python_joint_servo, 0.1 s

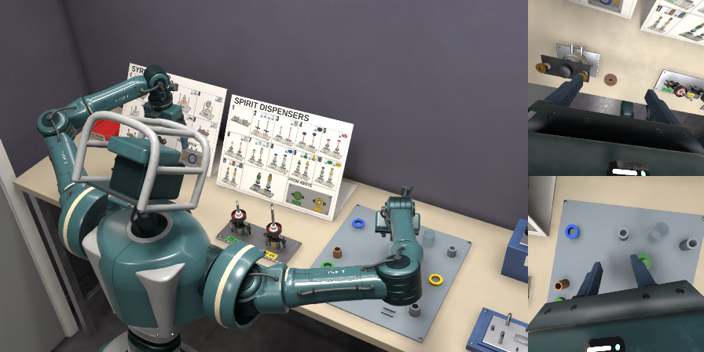R joints 109 66 -121 94 -85 46 4, 555 -358 968, 46 19 -87, 38 -93 0, 51. L joints 122 57 -108 92 -73 99 -147, 467 333 1121, 0 0 -100, 0 -100 0, 110. Torso joints 409. Base. Camera -631 -781 2175, 64 45 -62, 53 -85 -7
right.servo_j([1.903, 1.146, -2.120, 1.642, -1.482, 0.801, 0.073])
right.gripper.move(0.051)
left.servo_j([2.128, 0.998, -1.877, 1.600, -1.272, 1.729, -2.560])
left.gripper.move(0.110)
torso.move(0.409)
base.move(0.000, 0.000, 0.000)

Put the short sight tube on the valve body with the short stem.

right.servo_j([1.812, 1.081, -2.068, 1.401, -1.331, 0.799, -0.157])
